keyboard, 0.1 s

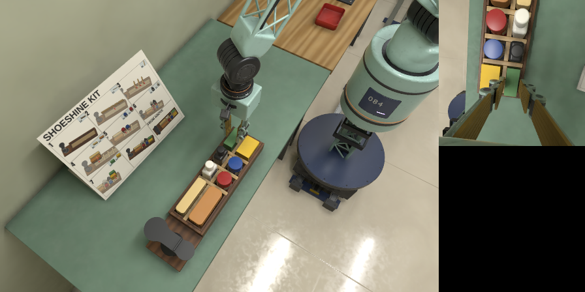R 49 892 544, 1 100 0, -83 1 55, 37. Camera 1814, 0 88 48, 100 0 0

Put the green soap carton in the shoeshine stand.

> r13 z37
